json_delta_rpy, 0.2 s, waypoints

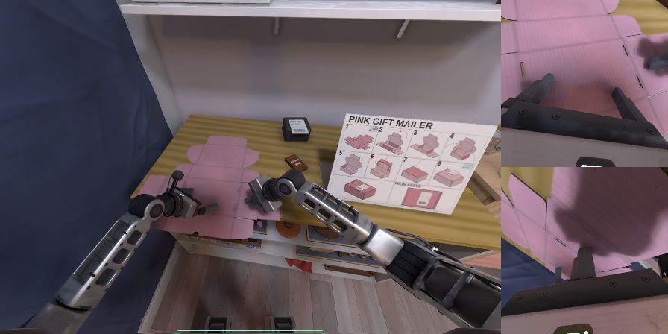R 431 7 818, 23 55 -80, -69 -48 -53, 0. L 439 176 819, 57 -38 -72, -55 -83 0, 110. Base. Head 0 48. Camera 117 -1 1345, 67 0 -74, 0 -100 0

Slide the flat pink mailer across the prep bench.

{"right": {"position": {"x": -18.7, "y": 17.5, "z": -6.0}, "rotation": {"roll": -0.2, "pitch": 0.9, "yaw": 0.3}}, "left": {"position": {"x": -15.5, "y": 16.4, "z": -10.8}, "rotation": {"roll": 0.5, "pitch": 1.4, "yaw": -0.4}}, "head": {"pan": 0.1, "tilt": 0.0}}
